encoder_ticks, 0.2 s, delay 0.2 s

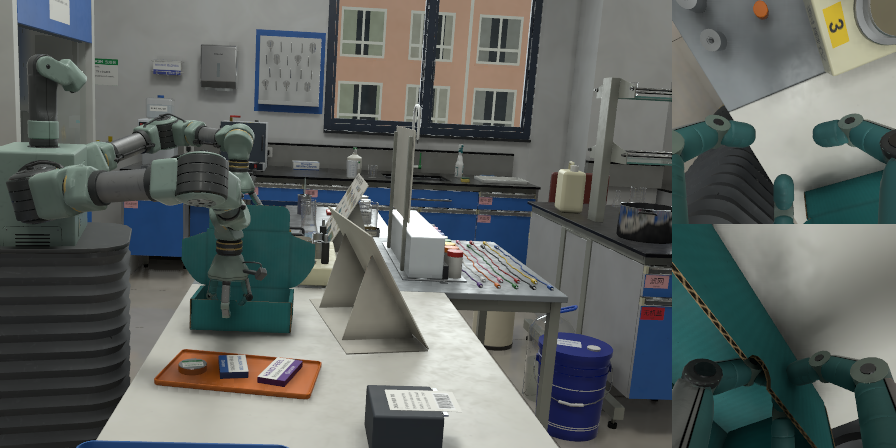R joints 104 34 -118 116 -111 78 39, 436 -150 894, 0 1 -100, -95 -30 0, 0, tips 0 -7 132, 10 6 132, -6 2 132. L joints 114 47 -107 99 -108 106 11, 501 271 1038, 0 0 -100, 100 -8 0, 52, tips 0 34 135, 29 -17 135, -29 -17 135. Torso joints 356. Base. Camera 278 -1675 1389, 25 95 -17, 97 -25 5
3226,2432,704,3367,788,2941,2496,0,0,-7,132,10,6,132,-6,2,132,3340,2579,825,3173,820,3255,2176,52,0,34,135,29,-17,135,-29,-17,135,356,0,0,2048

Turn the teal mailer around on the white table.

3194,2397,757,3396,748,2988,2888,2,0,6,121,-9,-5,115,12,-7,115,3340,2579,825,3173,820,3255,2175,52,0,34,135,29,-17,135,-29,-16,135,355,0,0,2048
